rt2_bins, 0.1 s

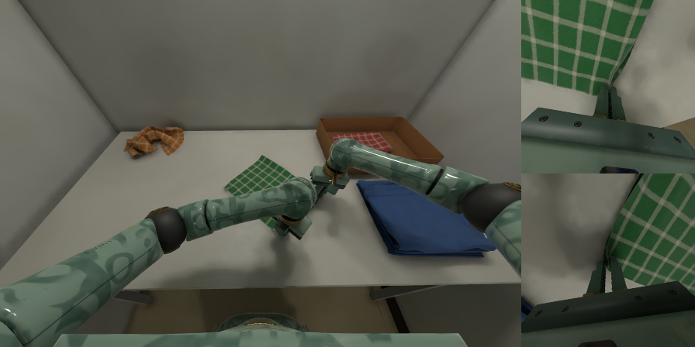R 522 -216 14, -1 13 -99, 10 99 13, 11. L 377 -77 23, 6 1 -100, -66 -75 -5, 2. Base. Head 0 49. Camera 151 0 553, 66 0 -75, 0 -100 0

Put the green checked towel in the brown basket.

0 128 128 128 128 128 128 236 128 128 128 128 128 128 255 128 128 128 128 128
